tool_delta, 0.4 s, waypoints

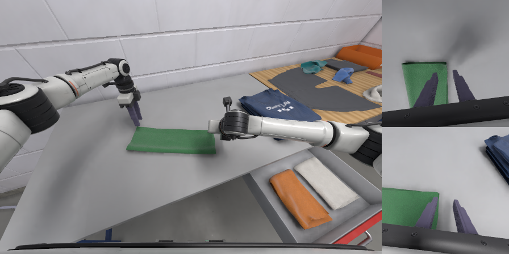R 137 462 389, 6 81 58, 99 1 -11, 41. L -270 463 462, 0 100 -10, -7 10 99, 40. Base. Head 0 48. Camera 1327, 0 74 67, 100 0 0

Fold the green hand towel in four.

R515537461488483532501 L507488493499496458502 B500500500
